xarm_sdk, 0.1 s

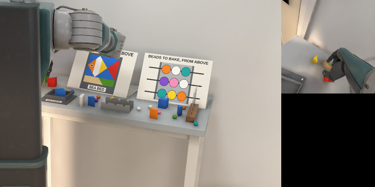R 669 24 75, -1 0 -100, 40 92 0, 18, tips 15 24 124, 15 70 126, 6 43 74, -10 40 66, -22 39 59. Base. Camera -1081 -189 606, 94 -12 -33, -11 -99 6
arm.set_servo_cartesian([668.7, 23.7, 74.5, 180.0, -0.4, 156.6])
arm.set_gripper_position(160)
arm.move_thumb(15.0, 23.7, 124.3)
arm.move_index(15.0, 70.3, 125.6)
arm.move_middle(6.4, 43.2, 74.2)
arm.move_ring(-10.0, 40.3, 66.0)
arm.move_little(-21.7, 38.7, 59.1)
base.move(0.0, 0.0, 0.0)

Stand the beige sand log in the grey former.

arm.set_servo_cartesian([692.6, 41.0, 70.1, 179.9, 0.0, 143.7])
arm.set_gripper_position(162)
arm.move_thumb(15.1, 24.0, 124.3)
arm.move_index(14.8, 69.9, 125.6)
arm.move_middle(6.4, 43.5, 73.9)
arm.move_ring(-10.0, 40.3, 66.1)
arm.move_little(-21.5, 38.8, 59.1)
